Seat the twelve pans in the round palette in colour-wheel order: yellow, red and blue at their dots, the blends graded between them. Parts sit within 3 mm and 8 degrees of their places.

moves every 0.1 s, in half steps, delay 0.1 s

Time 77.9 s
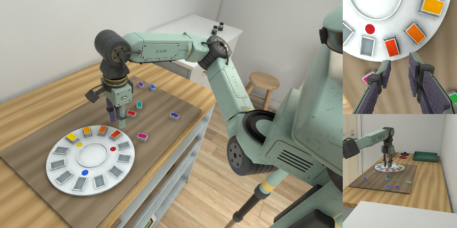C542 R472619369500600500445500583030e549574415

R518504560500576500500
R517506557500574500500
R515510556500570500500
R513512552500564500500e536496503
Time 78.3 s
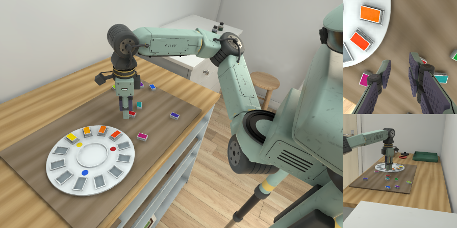C542 R475620380500600500490500600030e557572415

R511516539500550500500e522518511
R508516526500534500500e508530514
R503512514e501524510
Re499506502
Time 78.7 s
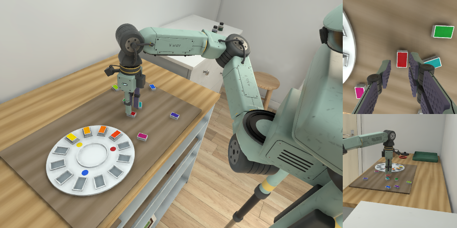C542 R477623388500600499527501596030e562574417

hold
hold
R500514500
R501528498
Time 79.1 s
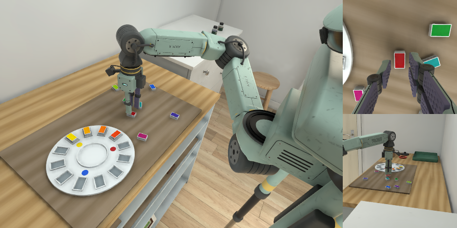C542 R477623389500600500528500596030e562575417

R501530498
R500522500
R500512500
hold
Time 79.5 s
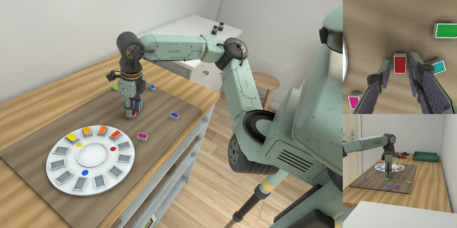C542 R478628389500600500528500596030e563577418

hold
hold
R500500500500500500485
hold
hold
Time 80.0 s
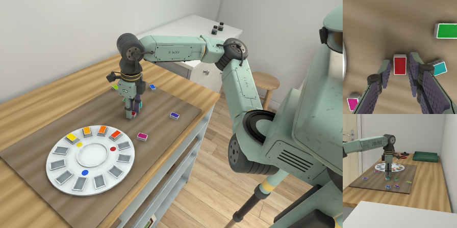C542 R478629388500600500528500596028e563577418

hold
hold
hold
R500486500500500500493
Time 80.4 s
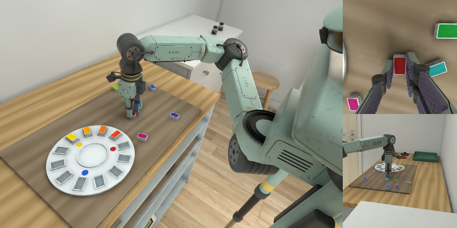C542 R478629388500600500528500596020e563577418

R500462500500498500500
R500446484500490500500
R500450458501476498500
R499464425501458498500
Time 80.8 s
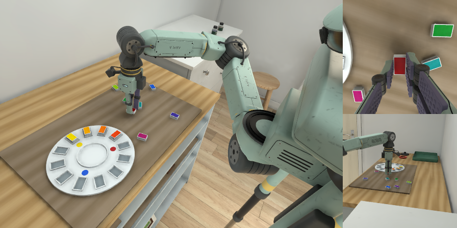C542 R478621386500600500524500597020e561573416

R500484392500440500504
R499502378500432500500
R500510373500430500500e425514489
R500516392498440499500
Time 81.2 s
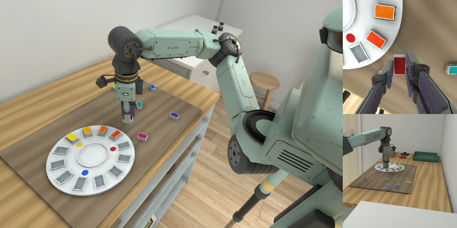C542 R478618364500600501481499598020e548573414

R499518425497458501500
R500516458497476501500
R500508484498490499500
hold
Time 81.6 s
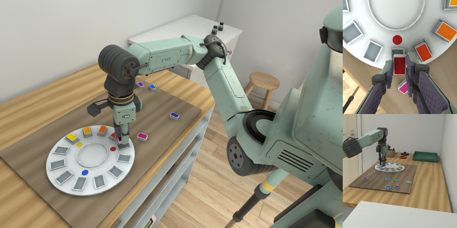C542 R478621350500600500455499589020e541575413

hold
R500512500
R500522500
R500524500
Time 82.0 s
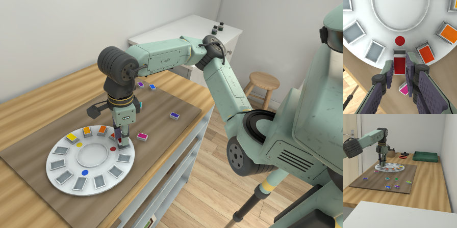C542 R478623350500600500455500589020e541576413

R500518500
R500512500
R500508500
hold
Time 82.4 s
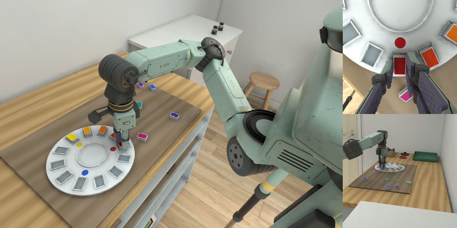C542 R478626350500600500455500589020e541578413

hold
R500502500500500500510
hold
hold
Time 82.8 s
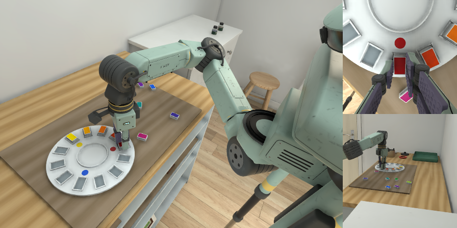C542 R478627350500600500455500589023e541578413

hold
R500496500
R500484500
R502470501500504500500
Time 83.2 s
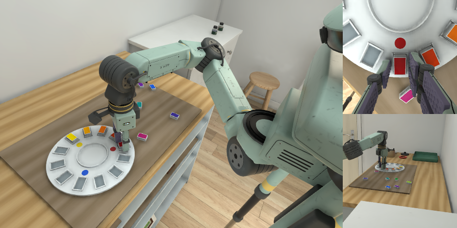C542 R478626350500600500455500589030e541577413

R509466508500516500500
R520474517500532500500
R532486529500550500500
R542496535500564500500
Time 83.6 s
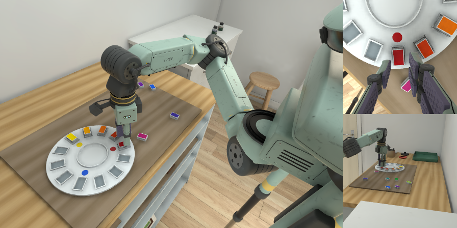C542 R480620352500600500470500595030e548573413

R545504537500570500500e572486509
R544510536500566500500e558514516
R532514529500552500500e539524517
R521514520498534499500
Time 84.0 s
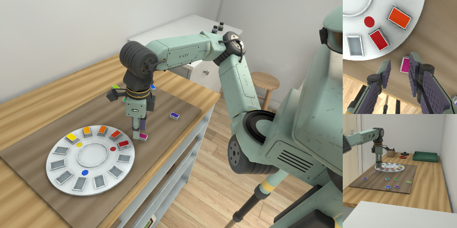C542 R489621360499600500517500599030e560574416

R509510508501516498500
hold
R500500500
hold
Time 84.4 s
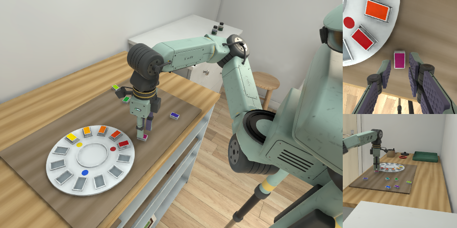C542 R491623361500600501528500596030e562574417

R500502500
R500514500
R500528500
R500530500
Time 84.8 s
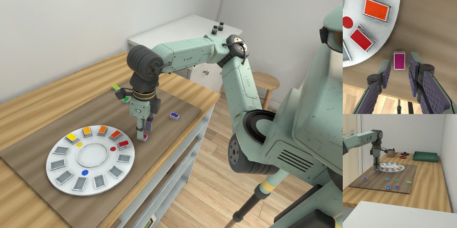C542 R491625362500600501528499596030e562574417

R498522499
R500510500
hold
hold
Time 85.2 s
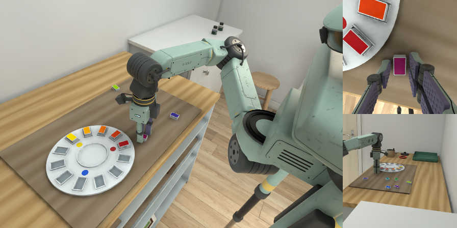C542 R491629362500600501527499596030e561576417

hold
R500500500498500499485
hold
R500500500500500500500
hold
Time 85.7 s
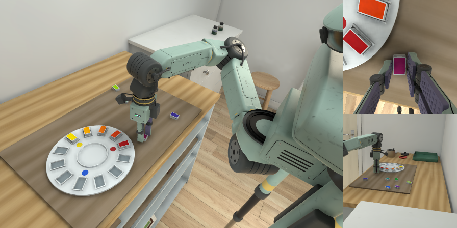C542 R491629362500600500527500596020e561576417

hold
hold
R498488499500500500493
R498464499
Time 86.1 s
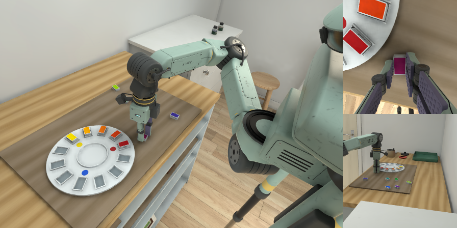C542 R491628361500600500527500596020e561576417

R493450484500496500500
R483452459500488500500
R465470430500480500500
R454494406500474500504e390500473
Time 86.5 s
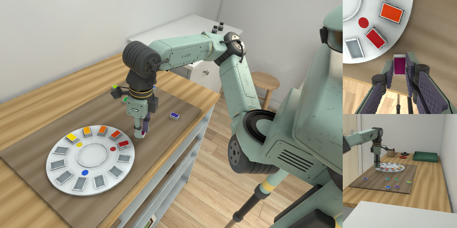C542 R487619353500600500520500598020e553570414

R454510406500476500500e381522472
R466518428499482502500e413524478
R481514458499490502500
R493506484
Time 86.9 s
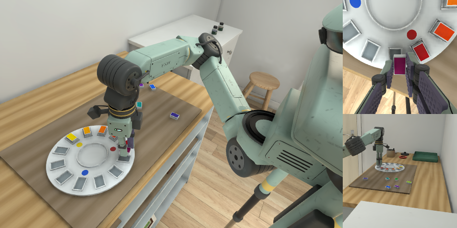C542 R480621338500600501506499600020e535573409

hold
hold
hold
R500512500498498499500
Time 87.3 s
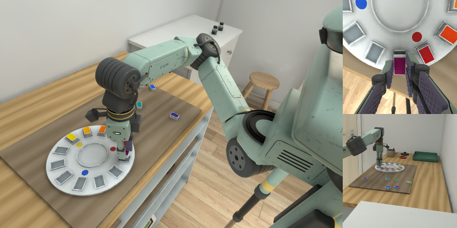C542 R480622338500600500506500600020e535573409

R502522501
R502524501500500500500
R500516500
R500510500
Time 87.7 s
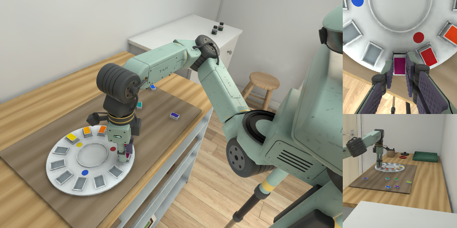C542 R480626338500600500506500600020e534575409

R500508500
hold
hold
R500502500500500500510
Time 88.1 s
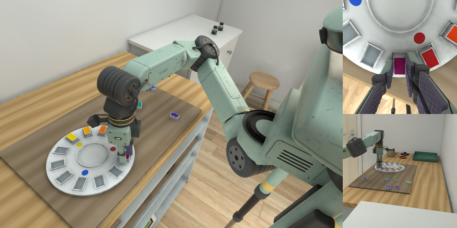C542 R480627338500600500506500600020e534575410

hold
hold
hold
R500494500
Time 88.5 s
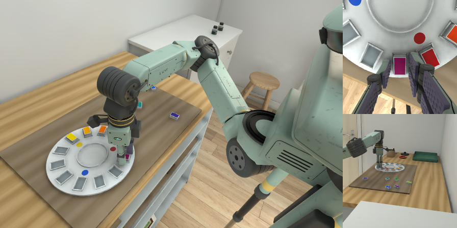C542 R480627338500600500506500600030e534576410

R499476502
R499458506500496500500
R501452526500484500500
R501460552500468500500
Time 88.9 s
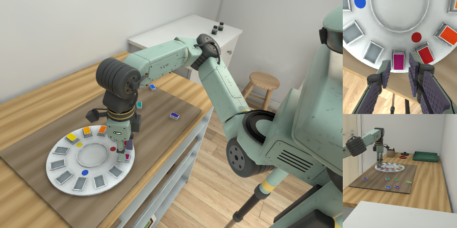C542 R480620340500600500501500600030e536574410

R500474584500450500500
R499486609501434498500e558532535
R499496621501426498500e574512528
R501500622500424500500e580492518
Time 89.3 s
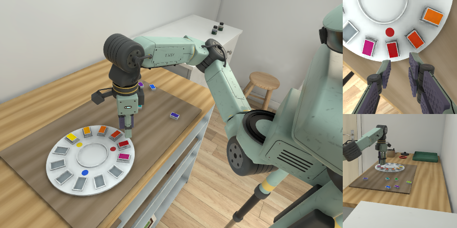C542 R480616361500600499458501591030e547579416

R501500622502424501500e572500516
R501500625502422501500e565494509
R501502622503422499500e552498506
R500500624503422499500e545496504
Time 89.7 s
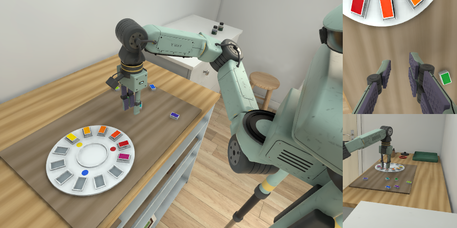C542 R480616387500600499417501555030e561579418

R499500621502424501500e533502504
R499502626502424501500e527502502
R499508621502424501500e518502501
R499512621502424501500e512498500
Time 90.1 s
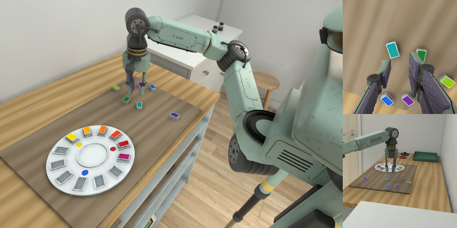C542 R480617412500600499400500504030e567579419

R500516619502426501500e502510504
R501522610503432499500
R499528583503446499500
R498528553502464501500e496510502
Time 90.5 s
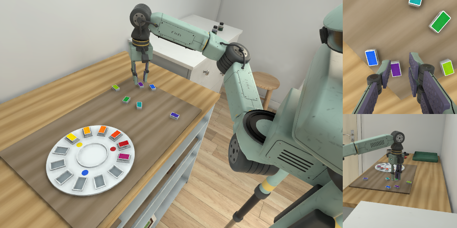C542 R481621434501600499409500459030e566583420

R497516524503482502500
hold
R498500499
hold
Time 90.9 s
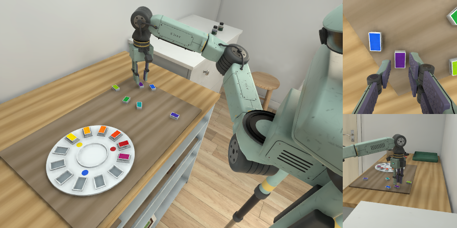C542 R480623438500600500413500451030e566583420

R500500500
hold
R500508500
R500522500
R500530500
R500528500
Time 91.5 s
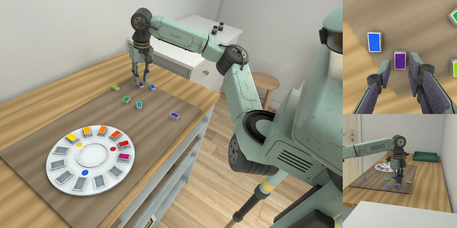C542 R480626438500600500413500452030e567585421

R500516500
hold
hold
hold
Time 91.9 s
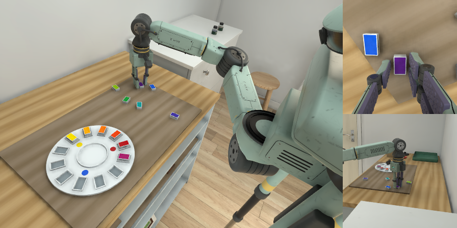C542 R480629438500600500413500452030e567586421

R500500500498500499485
hold
R500500500500500500500
hold
R500500500
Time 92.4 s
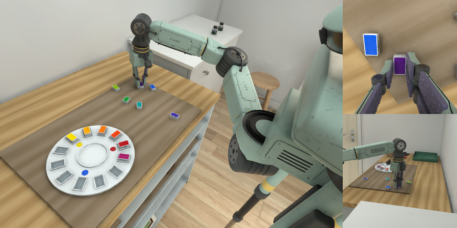C542 R480629438500600500413500452020e567586421

hold
R498484499500500500492
R499454497
R499436486500510500500
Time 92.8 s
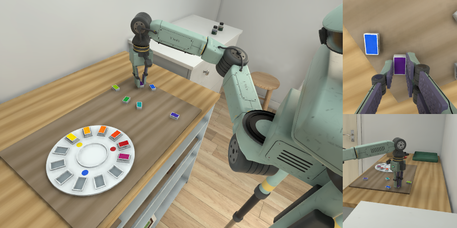C542 R480627437500600500413500452020e567585421

R499438467500524500500
R498456438500542500504
R496474414500558500500
R496488399498568499500
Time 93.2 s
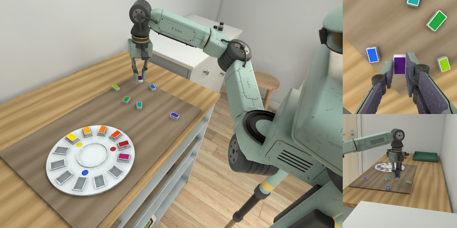C542 R480615426500600501403500478020e567577418

R495496392498574499500
R496500390497576501500
R497500393497574501500e496472488
R496500390497576501500e485486493
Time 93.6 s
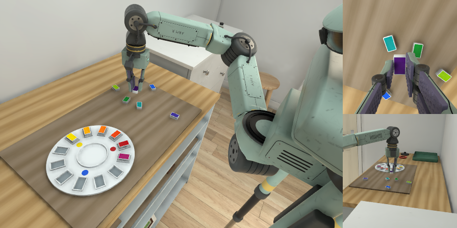C542 R479614403500600501405500530020e567570415

R496500387498576499500e472502500
R494500391497574501500e468496495
R495502392499574502500e462494493
R496500390500576500500e455498494
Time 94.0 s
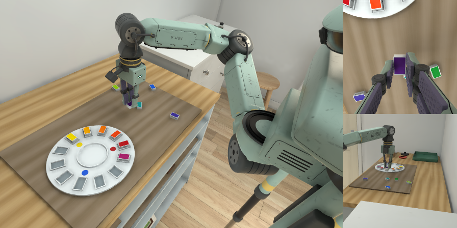C542 R478614383500600500430500571020e562569414

R495500392498576499500e442510495
R494500394497576501500e438508490
R496502390497576501500e434502486
R496504390500574500500e431498479
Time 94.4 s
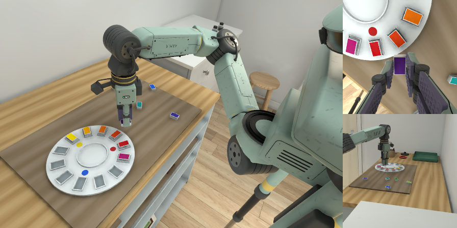C542 R477614357500600500483500599020e548569412

R495508392498576499500e421508476
R495514392497576501500e420510470
R497520397497572501500e422510467
R498524415500560500500e434508470
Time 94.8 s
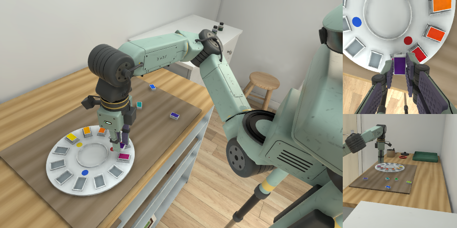C542 R476617335500600500536500593020e531570405

R497526440500542500500e447520480
R497522466499526502500e466524491
hold
hold
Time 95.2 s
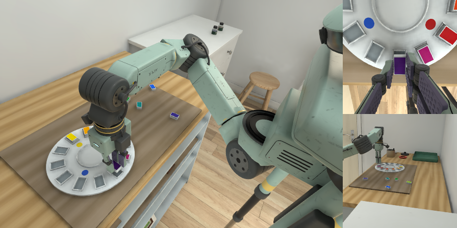C542 R476621326500600500555500584020e524573402

R500500500
hold
R500506500
R500516500
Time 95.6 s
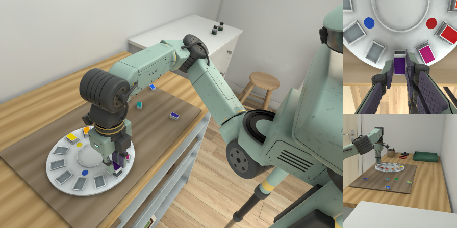C542 R476622326500600500555500584020e523573402

R500522500
R500520500
R500514500
R499510502
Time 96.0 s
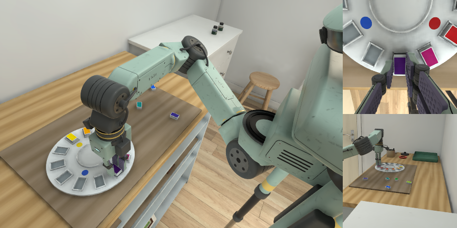C542 R476626326500600500555500584020e523574403

R499506502
hold
hold
R500502500500500500510
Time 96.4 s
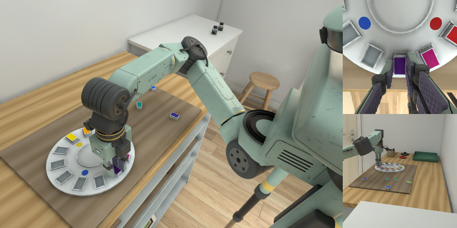C542 R476627326500600500555500584020e523575403

hold
hold
hold
R502494501
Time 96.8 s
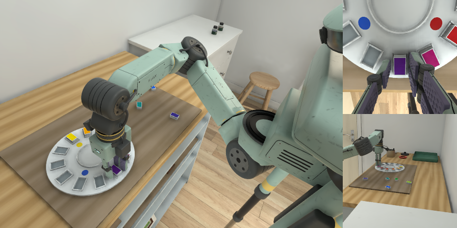C542 R476627326500600500555500584030e523575403

R502476501
R504458505
R514452523500498500500
R530460546
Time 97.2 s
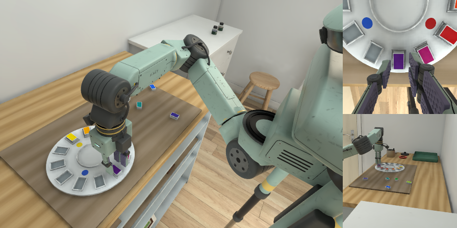C542 R477621327500600500555500584030e524573403

R549474574500496500500e570520547
R563486597501494498500
R568496607501494498500
R570500608501494498500e632518545
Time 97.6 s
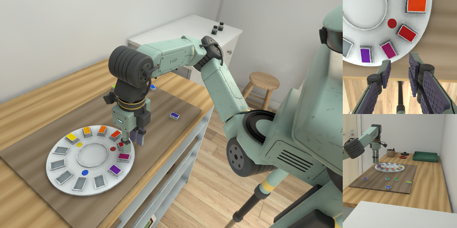C542 R489616346499600500551500586030e544578415

R572502609501494498500e649504532
R570502608501494498500e654496516
R571506606501492498500e654496500
R572512609501492498500e653500487
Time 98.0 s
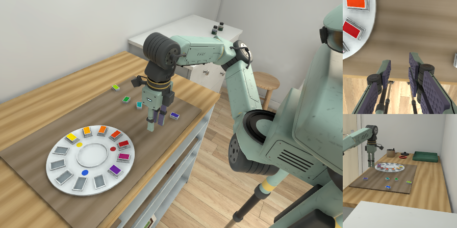C542 R502616366499600500548501588030e568579419

R569518605501494498500e641500476
R563522597501494498500e620500468
R549526574e583510475
R533526550501498498500
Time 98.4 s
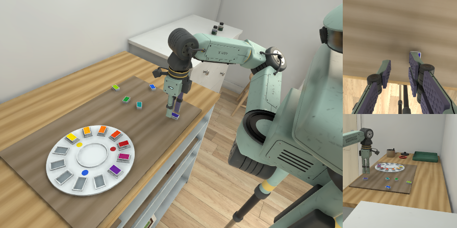C542 R517621389500600499544501590030e602581413

R514516523
hold
hold
hold
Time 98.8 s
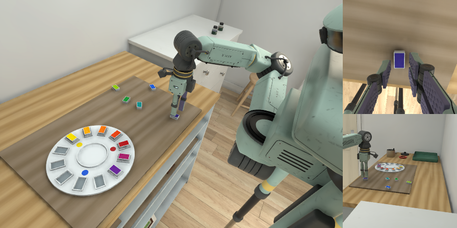C542 R519623392500600500543500590030e604583413

hold
R500514500500498500500
R500528500
R501532498
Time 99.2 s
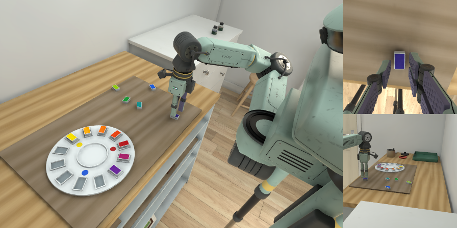C542 R519626391500600500542500591030e604584413

R500522500
R498510499
hold
hold
